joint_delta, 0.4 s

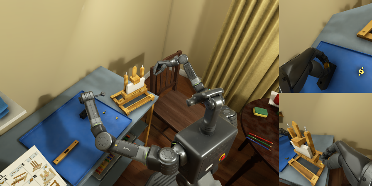R joints 69 29 -17 77 76 -81 18, 634 -175 201, -9 67 -74, 96 26 13, 0, tips 14 40 124, 24 50 125, 6 50 125, -10 41 61, -21 40 55. L joints 84 36 -58 52 65 -64 2, 721 329 60, 0 0 -100, -99 16 0, 16, tips 15 -32 124, 24 -62 125, 6 -64 125, -10 -41 58, -21 -40 53. Torso joints 195. Base. Camera -172 621 1137, 54 -44 -72, -58 -81 7

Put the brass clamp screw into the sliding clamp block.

R598469457514434471620526t499485501i500516501m500516500r500500504l500500503 L536511489528512468514485t501484495i499507498m500507497r499499499l500499498 T501 B500500500
